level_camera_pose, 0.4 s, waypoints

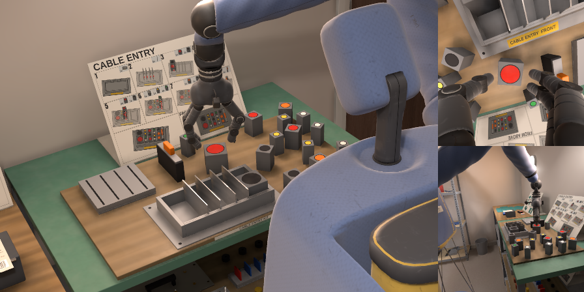R -78 984 1630, -2 100 -1, -99 -2 -12, 70, tips 0 -47 177, 15 45 178, -15 45 178. Camera 1972, -3 53 85, 100 7 0
R480746657498600499401498488070t500500500i500500500m500500500

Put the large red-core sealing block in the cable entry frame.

R481753657498600500401498489070
